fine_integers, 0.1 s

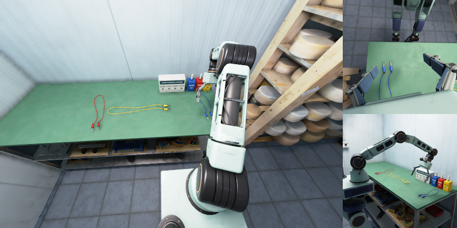R 506 -147 167, -51 11 -85, -19 95 23, 138. Base. Head -4 52. Camera -5 130 715, 61 -4 -79, -7 -100 0
50625,-14658,16699,3288,-25896,-2419,13800,0,0,0,-695,9075

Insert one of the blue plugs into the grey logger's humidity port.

51841,-17349,16999,1775,-26159,-354,13800,-8,-21,-1,-692,9075
